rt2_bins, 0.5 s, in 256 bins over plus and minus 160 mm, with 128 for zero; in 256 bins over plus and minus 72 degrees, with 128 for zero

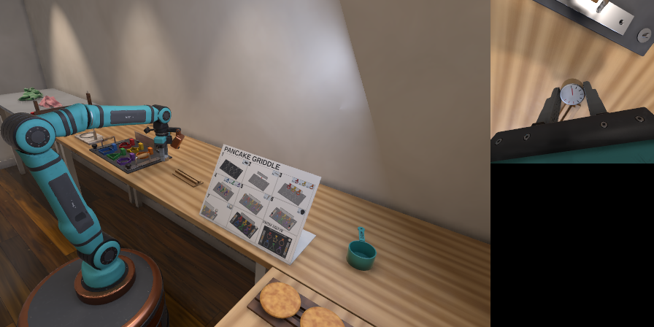R 481 21 77, -1 -1 -100, 85 52 -1, 39. Base. Camera -375 -1085 695, 74 52 -43, 58 -81 3

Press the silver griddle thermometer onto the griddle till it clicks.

0 185 201 122 128 128 127 187 128 128 128
